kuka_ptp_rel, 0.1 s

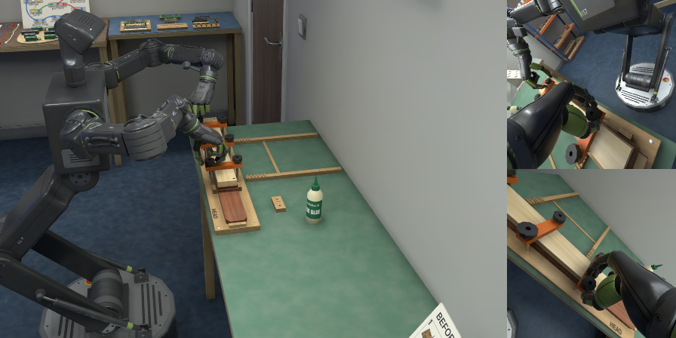R joints 120 55 -112 136 68 -69 77, 406 -162 101, 0 0 -100, 99 15 0, 37, tips 15 20 124, 24 73 125, 6 72 125, -10 40 66, -21 39 60. L joints 97 48 -90 96 131 -85 -76, 408 160 102, 0 0 -100, 56 83 0, 24, tips 16 -27 124, 24 -66 125, 6 -66 125, -10 -43 56, -22 -42 51. Torso joints 339. Base. Camera 234 -1685 916, 17 86 -48, 98 -20 0

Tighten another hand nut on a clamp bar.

R: PTP_REL {A1 0.15, A2 0.00, A3 0.09, A4 0.00, A5 0.21, A6 -0.08, A7 -0.06}
L: PTP_REL {A1 0.43, A2 -3.93, A3 -0.74, A4 -3.25, A5 -0.01, A6 -6.61, A7 -9.96}
L: GRIP(9.0)
L: SET_thumb({thumb_x -0.3, thumb_y 1.2, thumb_z 0.1})
L: SET_index({index_x 0.0, index_y -1.5, index_z 1.0})
L: SET_middle({middle_x 0.5, middle_y -1.1, middle_z 0.0})
SET_torso({t1 -0.9})
